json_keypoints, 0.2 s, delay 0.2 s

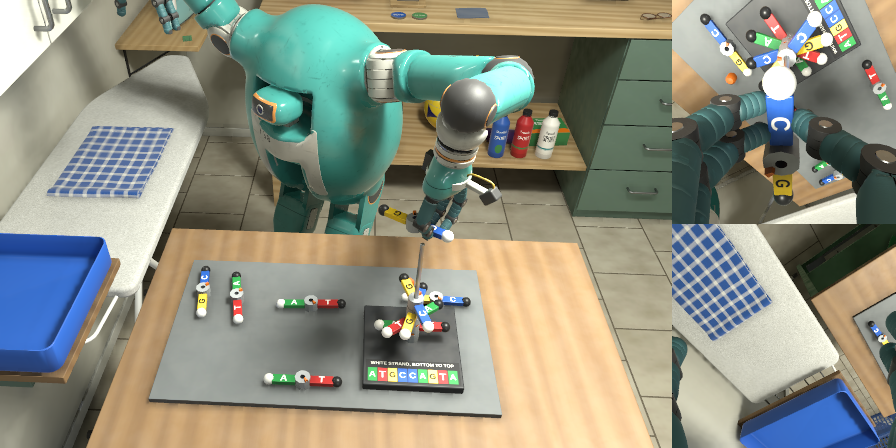R 313 -201 459, 0 0 -100, 0 100 0, 126, tips 0 -75 146, 12 74 147, -12 74 147. L 421 530 312, -4 -13 -99, 99 -14 -2, 12, tips 0 12 146, 12 -17 147, -12 -16 147. Base. Camera 1139 821 949, -64 -43 -64, -56 83 0
{"right": {"points": [312.6, -201.0, 578.8, 312.9, -274.0, 458.8, 312.9, -127.9, 458.9], "thumb": [0.0, -74.9, 145.6], "index": [11.5, 73.6, 146.7], "middle": [-11.5, 73.6, 146.7]}, "left": {"points": [425.5, 545.5, 430.8, 436.2, 527.9, 311.5, 404.9, 532.2, 312.2], "thumb": [0.0, 12.5, 145.6], "index": [11.5, -17.0, 146.9], "middle": [-11.5, -15.5, 146.9]}, "base": [0.0, 0.0, 0.000]}

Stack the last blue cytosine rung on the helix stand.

{"right": {"points": [312.6, -201.0, 579.0, 312.9, -274.0, 459.0, 312.8, -127.9, 459.0]}, "left": {"points": [427.5, 564.2, 419.8, 432.3, 548.3, 300.5, 412.4, 550.5, 301.1], "thumb": [0.0, -2.3, 139.0], "index": [11.5, -3.9, 142.3], "middle": [-11.5, -3.1, 142.1]}}
